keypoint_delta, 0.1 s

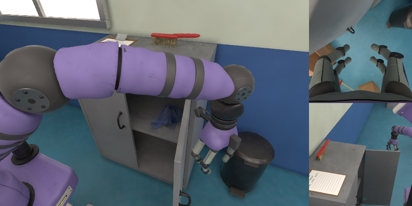R 143 438 288, 0 100 0, 86 0 51, 50, tips 18 -33 147, 18 33 147, -18 33 147, -18 -33 147. Camera 1258, -3 62 79, 100 5 0

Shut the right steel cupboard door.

R474501504504499504497499498t500501500i500500500m500500500r500500500
